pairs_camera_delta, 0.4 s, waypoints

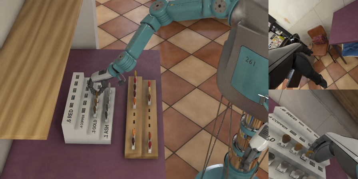R -171 12 1669, -16 73 66, -98 -21 -1, 4, tips 15 39 124, 23 58 125, 6 58 124. L 395 225 1205, 0 74 67, 72 -46 51, 96, tips 15 12 123, 21 -106 124, 4 -106 125. Base. Camera 1247, 0 -74 -67

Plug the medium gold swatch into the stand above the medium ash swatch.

R: position x=+1 y=+7 z=+7 rotation rx=+0.2 ry=+0.3 rz=-0.4 grip=-4 thumb thumb_x=+2 thumb_y=+15 thumb_z=-5 index index_x=-1 index_y=-9 index_z=-3 middle middle_x=+0 middle_y=-8 middle_z=-3 | L: position x=-2 y=+0 z=+0 rotation rx=+0.0 ry=+0.1 rz=-0.1 | base forward=+0 left=+0 turn_left=+0.0
